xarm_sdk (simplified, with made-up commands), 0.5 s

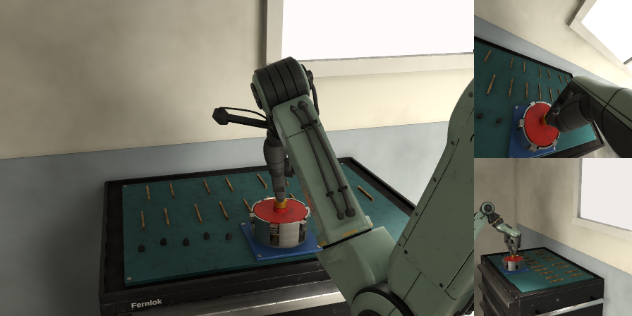R 545 3 104, 2 -1 -100, 77 -64 2, 0, tips 19 48 149, 22 63 150, 8 53 82, -13 50 72. Base. Camera -142 362 476, 87 -34 -37, -37 -93 0
arm.set_servo_cartesian([545.0, 2.6, 104.1, 178.7, -0.4, 50.3])
arm.set_gripper_position(0)
arm.move_thumb(19.3, 48.1, 148.7)
arm.move_index(22.3, 63.1, 150.2)
arm.move_middle(8.2, 52.5, 81.9)
arm.move_ring(-13.3, 49.5, 72.4)
base.move(0.0, 0.0, 0.0)

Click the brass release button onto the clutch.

arm.set_servo_cartesian([543.9, 2.4, 107.0, 179.1, -0.1, 50.3])
arm.set_gripper_position(122)
arm.move_thumb(19.3, 31.3, 148.6)
arm.move_index(20.1, 82.1, 149.8)
arm.move_middle(8.2, 52.4, 89.9)
arm.move_ring(-13.3, 49.0, 78.8)
